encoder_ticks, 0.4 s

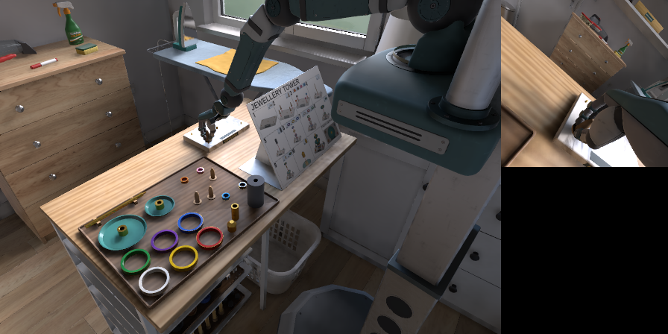R joints -2 92 61 -12 1, 713 42 870, 4 1 -100, 100 3 4, 4, tips 15 38 123, 23 57 125, 6 57 125. Torso joints 937. Base. Camera -140 668 1534, 56 -56 -61, -71 -71 0
2021,3096,2738,1912,2055,4,15,38,123,23,57,125,6,57,125,937,0,0,2048

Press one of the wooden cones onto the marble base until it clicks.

2021,3147,2669,1935,2055,0,17,55,116,22,48,122,6,48,121,936,0,0,2048
